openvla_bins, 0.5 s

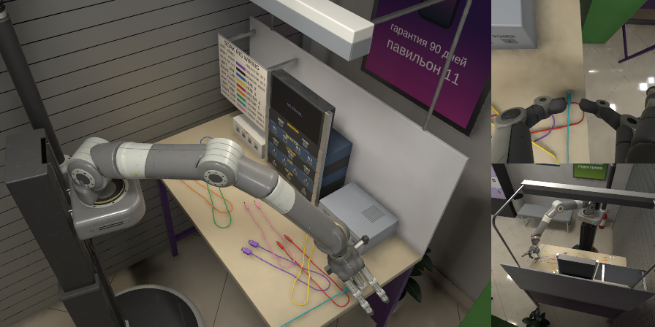R 349 373 1437, 38 61 70, 46 53 -71, 20, tips 0 -23 158, 30 125 157, 0 20 161, -30 125 157. Camera 1338, 0 -73 -69

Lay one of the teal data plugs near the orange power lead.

122 154 146 128 128 128 34 128 128 128 128 128 128 128 128 128 128 128 128
